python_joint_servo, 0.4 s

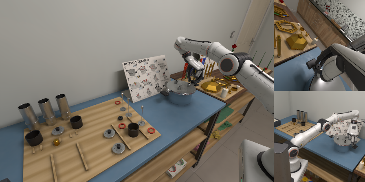R joints 38 63 31 -87 150 73, 518 -488 134, 0 0 -100, -100 -6 0, 20, tips 22 45 176, 34 86 178, 8 86 177, -14 61 79, -31 59 72. Torso joints 527. Base. Camera 383 532 571, 46 -73 -50, -84 -54 2
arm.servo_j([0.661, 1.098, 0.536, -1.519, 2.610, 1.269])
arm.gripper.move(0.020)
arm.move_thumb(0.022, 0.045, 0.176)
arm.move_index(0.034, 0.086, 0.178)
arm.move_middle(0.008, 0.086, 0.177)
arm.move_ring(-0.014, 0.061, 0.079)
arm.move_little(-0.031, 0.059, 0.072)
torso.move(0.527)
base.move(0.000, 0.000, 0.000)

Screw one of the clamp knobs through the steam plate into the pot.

arm.servo_j([0.661, 1.098, 0.535, -1.519, 2.611, 1.268])
arm.gripper.move(0.033)
arm.move_thumb(0.022, 0.038, 0.176)
arm.move_index(0.034, 0.095, 0.178)
arm.move_middle(0.008, 0.095, 0.177)
arm.move_ring(-0.014, 0.061, 0.083)
arm.move_little(-0.030, 0.057, 0.077)
